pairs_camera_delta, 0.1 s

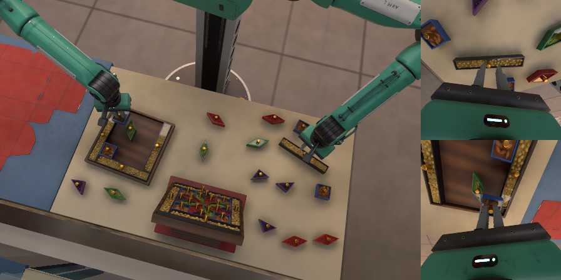R -328 -94 1120, -5 32 95, -100 3 -7, 11. L 352 39 1133, -5 33 94, -66 -72 22, 24. Base. Camera 1139, 5 -33 -94

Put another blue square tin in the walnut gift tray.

R: position x=-3 y=+3 z=+2 grip=-11 | L: position x=+13 y=+3 z=+10 rotation rx=+0.1 ry=+0.2 rz=-0.1 | base forward=+0 left=+0 turn_left=+0.0
